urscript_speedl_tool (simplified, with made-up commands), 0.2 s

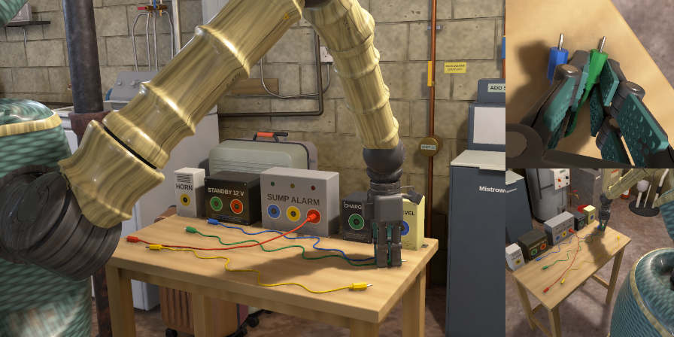R 271 488 1229, 3 100 0, 2 0 -100, 13. Camera 507, -1 22 98, 100 5 0

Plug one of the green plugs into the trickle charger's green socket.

speedl(in_tool([-0.011, -0.005, -0.070, 0.01, -0.01, -0.08]), a=5)
rq_move(255)
